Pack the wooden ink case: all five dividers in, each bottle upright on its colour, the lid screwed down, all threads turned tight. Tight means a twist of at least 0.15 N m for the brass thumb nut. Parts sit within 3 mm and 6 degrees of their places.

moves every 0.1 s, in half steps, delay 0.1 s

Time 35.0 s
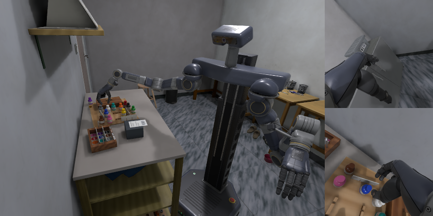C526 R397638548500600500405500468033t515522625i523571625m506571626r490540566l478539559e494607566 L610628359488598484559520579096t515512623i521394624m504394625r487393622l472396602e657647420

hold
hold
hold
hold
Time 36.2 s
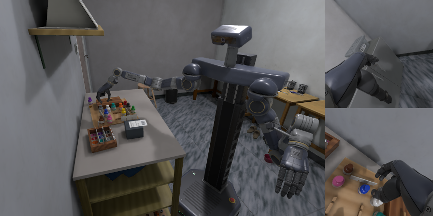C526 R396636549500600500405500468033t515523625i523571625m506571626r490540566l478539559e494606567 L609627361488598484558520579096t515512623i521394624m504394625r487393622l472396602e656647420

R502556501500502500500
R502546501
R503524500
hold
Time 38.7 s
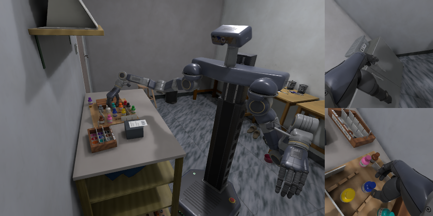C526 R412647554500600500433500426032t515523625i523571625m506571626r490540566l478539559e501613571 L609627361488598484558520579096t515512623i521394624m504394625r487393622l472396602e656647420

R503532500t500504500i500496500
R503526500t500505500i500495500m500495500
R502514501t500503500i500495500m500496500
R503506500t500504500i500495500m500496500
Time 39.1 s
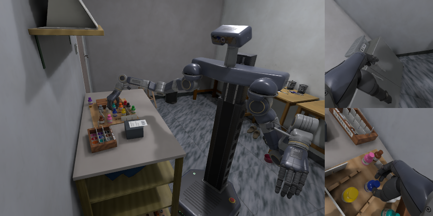C526 R412653554500600500433500426022t515528624i523566626m506566625r490540566l478539559e502616570 L609627361488598484559520579096t515512623i521394624m504394625r487393622l472396602e656647420

Rt500504500i500495500m500495500
Rt500504500i500494500m500495500
R502498501t500499500i500494500m501500500
Rt500504499i500498499m500498499
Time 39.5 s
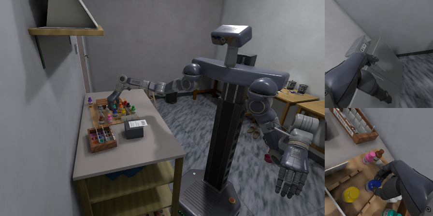C526 R412654554500600500433500426015t515531625i524561626m506562626r490540566l478539559e502616570 L609627361488598484558520579096t515512623i521394624m504394625r487393622l472396602e656647420

Rt501513496i499496498m500495498r500500498l501500498
Rt502517495i499495498m500493498r500500497
Ri499494498r500500497l501500497
R501496498t501514496i499493498m499493497r500500497
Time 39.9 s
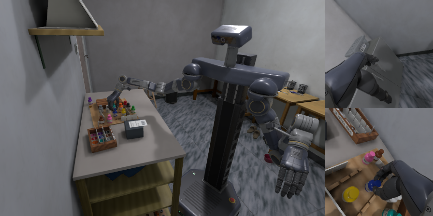C526 R412654554500600500433500426013t515532624i524560626m507562626r490540564l479539558e502616570 L609627361488598484558520579096t515512623i521394624m504394625r487393622l472396602e656647420

R501484498500502500500r500500497l501500497
R500472500500508500500t501514495m499492496r500500497
R499474502500520500500t501515495r500500497l500500498
R494484500500534500500i498492497r500501497l500500498
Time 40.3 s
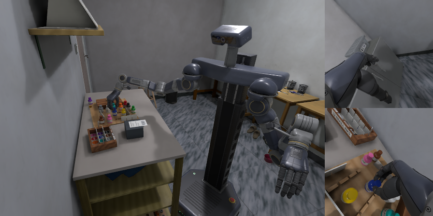C526 R411650554500600500430500429013t515533624i524560626m506561625r490540560l480539554e502616570 L609627361488598484559520579096t515512623i521394624m504394625r487393622l472396602e656647420

R492492501500546500500t501516495l500501498e519510511
R489492501499554502500e519510511
R489490501499560502500m500492497r499501498l500501499e513508506
R489490501500562500500t501517494i499491497l500501499
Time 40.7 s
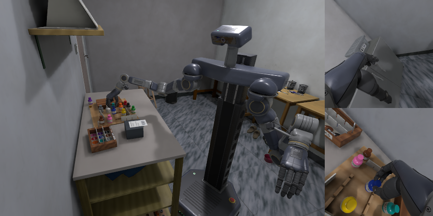C526 R409648554500600500409500458013t515533624i523560625m506561625r490541558l479540552e506618572 L609627361488598484559520579096t515512623i521394624m504394625r487393622l472396602e656647420

R489492501500562500500t501518494m500491497r500501499
R487494499500562500500t502519494m500490496r500502499l500501499
R487496499500564500500i498491497
R487498499500564500500e478492486
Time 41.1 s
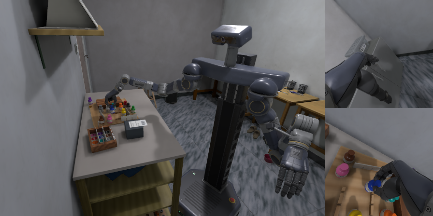C526 R406647554500600500400500504012t515533624i524560625m506561625r490542556l478541551e504618570 L609627361488598484558520579096t515512623i521394624m504394625r487393622l472396602e656647420

R489500501500562500500
R487500502500562500500
R487500499500560500500
R489500501500556500500
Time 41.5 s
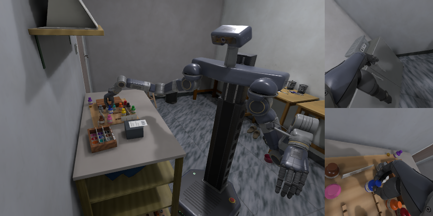C526 R403648554501600500413501549012t515533624i524560625m506561625r490543556l478542551e497616565 L609627361488598484558520579096t515512623i521394624m504394625r487393622l472396602e656647420

R492500501500550500500
R493504499500542500500e471482472
R494512500500528500500
R499520502502516501500
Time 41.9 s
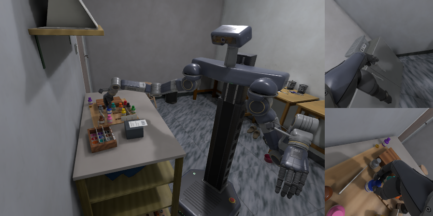C526 R400649554500600500435501576012t515533624i524560625m506561625r490543556l478542551e491613559 L609627361488598484558520579096t515512623i521394624m504394625r487393622l472396602e656647421

R503520500
R503516500
R502510501
R502506501
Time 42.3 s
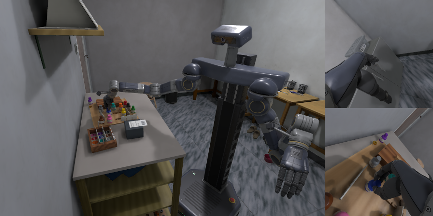C526 R400653554500600500438500579012t515533624i524560625m506561625r490543556l478542551e491615558 L609627361488598484558520579096t515512623i521394624m504394625r487393622l472396602e656647421

R503502500
R503500500
hold
hold
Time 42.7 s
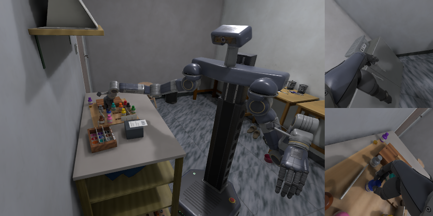C526 R400654554500600500438500579012t516533624i524560625m506561625r490543556l478542551e491615558 L609627361488598484558520579096t515512623i521394624m504394625r487393622l472396602e656647421

R502498501498500499500t500510497i499495498m500495498
Rt499500500i500499500m500499500
Rt500499500i500502500m500501500
Rt500498500i500503500m500503500
R503498500t500497500i500504500m500504500
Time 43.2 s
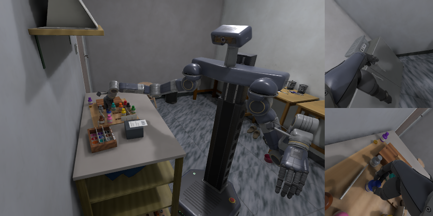C526 R400654554501600500438501579016t515531625i524561625m506562626r490543556l478542551e491615558 L609627361488598484558520579096t515512623i521394624m504394625r487393622l472396602e656647420

Rm500504500
Ri500503500m500502500r500499502l500499501
R503484500r500498504l500499504
R501464498500496500500r500499503l500499503
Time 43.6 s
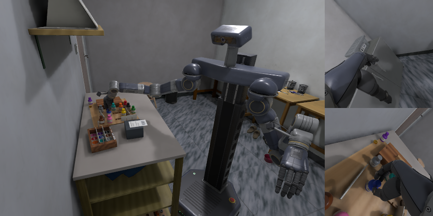C526 R400654554501600500438501579022t515528625i524565625m506566626r490542557l478541552e491615558 L609627361488598484558520579096t515512623i521394624m504394625r487393622l472396602e656647421

R497462497502486501500r500499506l501499505
R495476496502474501500t500503500i499498500m500498500r500499507l501499506
R494484492502460501500t500504499m500498499
R491486489500452503500t500501500i500499500m500499500e517500523
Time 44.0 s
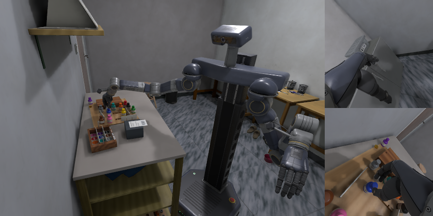C526 R399647553500600500428500569021t515529625i524565625m506565626r490540565l479539558e492613560 L609627361488598484558520579096t515512623i521394624m504394625r487393622l472396602e656647421

R489488488500446503500t500504499i500498499m500498499e519500524
R488490487500440503500t500499500i500499500m501500500e517502520
R488492487502438504500t500503499i500498499m500498499e514504515
R486496488502440504500t501510497i499495499m500496498r500500498l500500498e511502509
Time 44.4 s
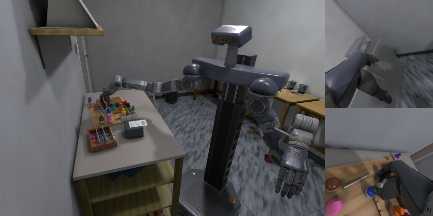C526 R396645550498600501406498533017t515532624i524563625m506564625r490540566l479539560e495614565 L609627361488598484558520579096t515512623i521394624m504394625r487393622l472396602e656647420

R488500487499440504500t502517494i499492497m500492497r500500497e505500504
R488500490499440504500t502515495i499493498r500500497l501500497e497496500
R488502490499440504500t499491503i501505502m500504502r500500502l500500501
R488502487499442504500t498486505i501506502m500505503r500500502
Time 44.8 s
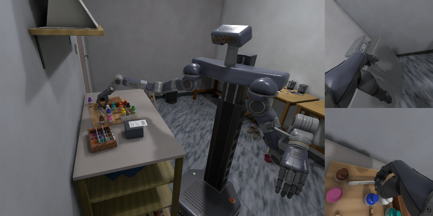C526 R393645548496600499401495488000t517546619i523557623m506557622r490540563l479539557e495613564 L609627361488598484558520579096t515512623i521394624m504394625r487393622l472396602e656648421

R489500488500448503500i501505502r500500502
R492500491500456503500m500501501r500500501
R495508493500468503500
R498516496500480503500t500499500
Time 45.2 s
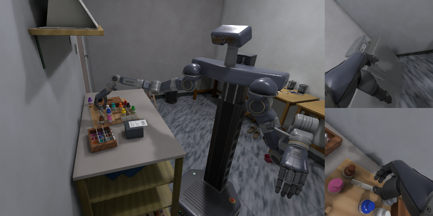C526 R390646545495600496411493454015t515532624i524563626m506562625r490540566l478539559e490610560 L609627361488598484559520579096t515512623i521394624m504394625r487393622l472396602e656647420

R501516498500490500500
R503506500500496500500
hold
hold
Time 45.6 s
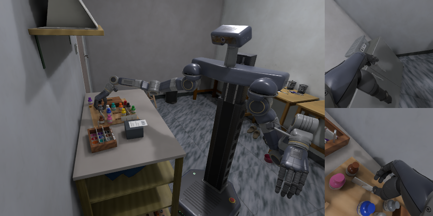C526 R390649545494600496415493448016t515532624i524563626m506562625r490540566l478539559e489610559 L609627361488598484558520579096t515512623i521394624m504394625r487393622l472396602e656647420

R502510501
R502522501
R503528500500498500500
R502526501i500499500
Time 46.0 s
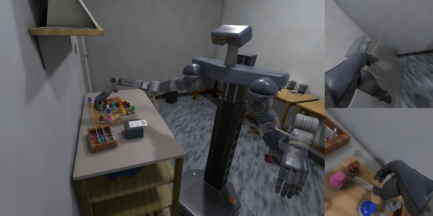C526 R390652545494600496415493448016t515532624i524563626m506562625r490540566l478539559e489611558 L609627361488598484558520579096t515512623i521394624m504394625r487393622l472396602e656647420

R502526501t501506499i499496499m500497499r500500499
R503524500t500503500i500496500m500496500r499500500
R503518500t500504500i500495500m500495500r500500501
R503512500t500502500i500496500m500496500r500500501
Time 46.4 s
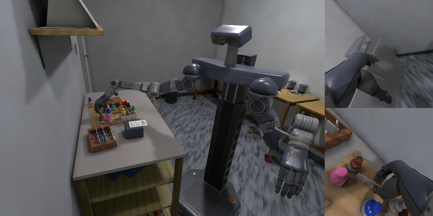C526 R390658545495600496415493447009t515535624i524559625m506559625r490540566l478539559e489613557 L609627361488598484558520579096t515512623i521394624m504394625r487393622l472396602e656647420

Rt500503500i500494500m500495500
Rt500503500i500495500m500495500
Rt500503500i500495500m500495500
Rt500501500m500498500
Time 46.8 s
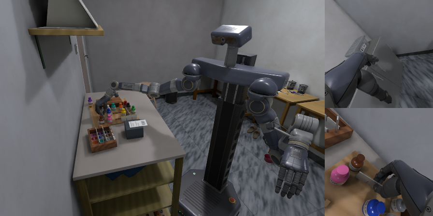C526 R390659545494600496415493447001t515537624i524553626m506554625r490540566l478539559e490614556 L609627361488598484558520579096t515512623i521394624m504394625r487393622l472396602e656647420

Rt502516494i498492496m499493496r500500498l501500499
Rt504531485i496486493m499487492r500500497l501500497
R502496501t506540477i495481490m498482488r500500497
R503480500t506538478i495481490r500500497l501500497
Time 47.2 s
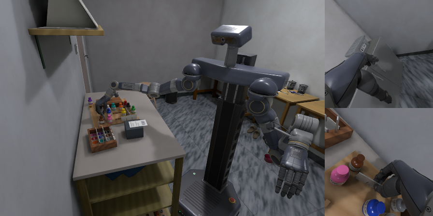C526 R390659545494600496415493447000t516540623i523552625m509552625r490540564l479539557e489613556 L609627361488598484558520579096t515512623i521394624m504394625r487393622l472396602e656647420

R503462500i495479490m496482489r500500497
R502444501r500500497l500500498e498474514
R503432497500502500500m498481488r500500497l500500498
R507428485500510500500
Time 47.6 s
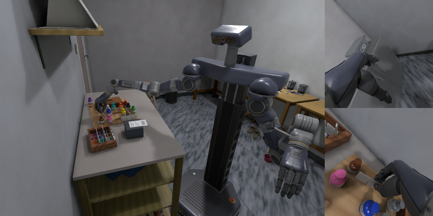C526 R390651545494600496415493447000t515540623i523551626m506552625r490540561l479540555e489609559 L609627361488598484558520579096t515512623i521394624m504394625r487393622l472396602e656647420

R512432468500520500500t506538477r500501497l500501498
R518448449501530498500
R524468433501540498500
R528478419500550500500r500501499l500501499
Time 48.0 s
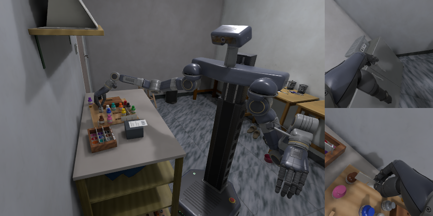C526 R392638536494600498407494463000t515540623i523551626m506552625r490541558l479540552e492610562 L609627361488598484558520579096t515512623i521394624m504394625r487393622l472396602e656647420

R529478409499556502500
R530480401499558502500e477494472
R531486403498560499500t506537478i494479489r499501499l500501499e464486456
R531490403498560499500e457488436
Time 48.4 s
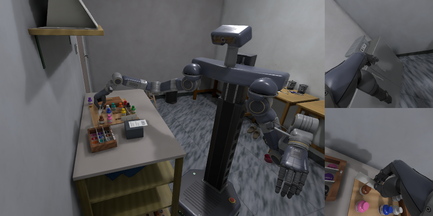C526 R398634517493600501400493503000t515540623i524551626m506552625r490541557l478541551e488610557 L609627361488598484558520579096t515512623i521394624m504394625r487393622l472396602e656647420

R530496404500560500500e453486420
R529500403500560500500e453484404
R530504404500560500500e457480391
R531510403500560500500
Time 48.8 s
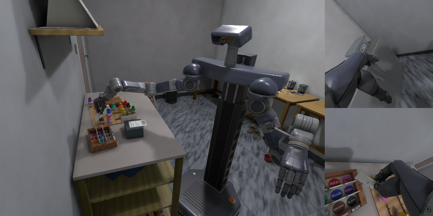C526 R405634496494600503412493547000t515540623i524551626m506552625r490542556l478542551e479607537 L609627361488598484559520579096t515512623i521394624m504394625r487393622l472396602e656648420

R530512404500560500500
R528514413500556500500
R526514422500548500500
R522520435500540500500
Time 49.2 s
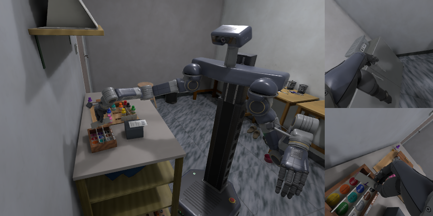C526 R411637476496600506439493579000t515540623i524551626m506552625r490542556l478542551e476603510 L609627360488598484558520579096t515512623i521394624m504394625r487393622l472396602e656647421

R518528449500532500500
R509534471499520502500
R504536490
R502522501
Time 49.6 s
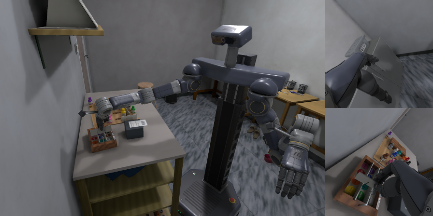C526 R414644466497600507457493590000t515540623i524551626m506552625r490542556l478542551e479603497 L610627360488598484558520579096t515512623i521394624m504394625r487393622l472396602e656648421

R503506503
hold
hold
R502500501
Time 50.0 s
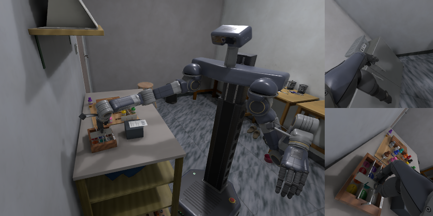C526 R414646466497600506456493590000t515540623i524551626m506552625r490542556l478542551e479604497 L610627361488598484558520579096t515512623i521394624m504394625r487393622l472396602e656648421

R502504501505502504500
R503508503511504509500
R504510501509504508500
R502510501505502504500
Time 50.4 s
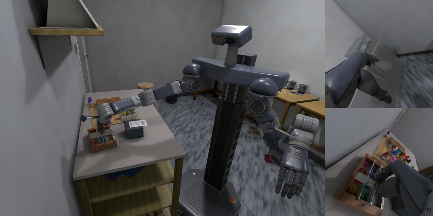C526 R414647466492599512459486590000t515540623i524551626m506552625r490542556l478542551e480604496 L610627361488598484558520579096t515512623i521394624m504394625r487393622l472396602e656648421

R502510501
R502510501
R502510501i493479488m499482489r500501499
R502510501
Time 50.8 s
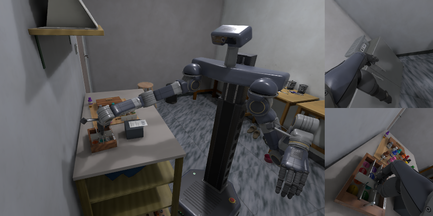C526 R414650466492599512459485590000t515540623i524551625m506552625r490543556l478542551e481605495 L610627361488598484558520579096t515512623i521394624m504394625r487393622l472396602e656648421

R503510503
R503514503
R500516503
R500518503
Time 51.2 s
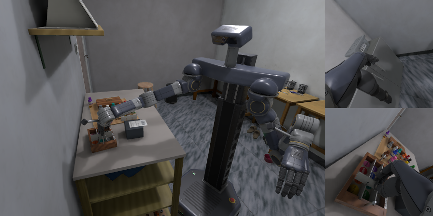C526 R414651466492599512459485590000t515540623i524551625m506552625r490543556l478542551e481606495 L610627361488598484558520579096t515512623i521394624m504394625r487393622l472396602e656647421

R503518503
R503520503
R500520503
R500522503
